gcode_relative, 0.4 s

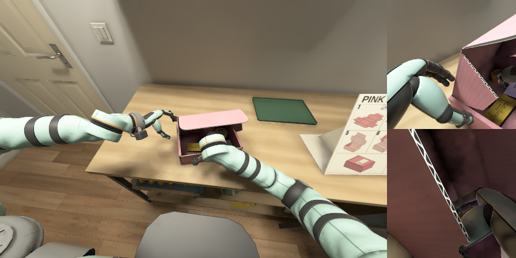R 446 -45 18, 12 -33 -94, 97 26 3, 45, tips 13 9 105, 18 67 105, 3 67 105. L 430 130 144, 10 -53 -84, -96 16 -22, 60, tips 13 -3 104, 18 -75 106, 3 -76 106. Base. Head 6 44. Camera 141 11 509, 62 8 -78, 11 -99 -1

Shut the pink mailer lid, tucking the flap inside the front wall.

T1 G91 G1 X-1.8 Y8.1 Z0.3 A0.0 B0.0 C0.0 S30.2
T1 M100 (index) -0.9 -2.5 -0.2
T1 M100 (middle) -0.1 -1.9 0.1
T2 G91 G1 X0.0 Y0.0 Z0.0 A0.0 B0.0 C0.0 S60.2
